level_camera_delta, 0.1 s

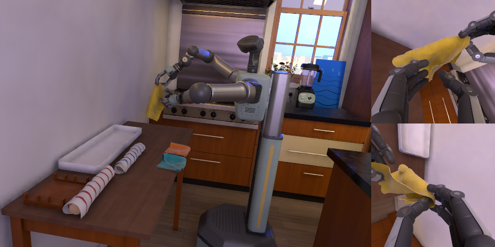R -164 226 1778, -73 68 -5, -67 -74 -6, 0, tips 0 -7 145, 23 -3 144, 0 9 149, -23 -3 144. L -104 318 1714, -63 23 74, 40 -72 57, 20, tips 0 20 145, 23 -18 147, 0 -18 147, -23 -18 146. Base. Camera 545, 2 27 96, 100 -8 0

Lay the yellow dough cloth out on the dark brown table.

R500500500t500512494i500500500m500487495r500500500 L500500500500500500491t500495500i500506500m500505500r500505500 B500500500
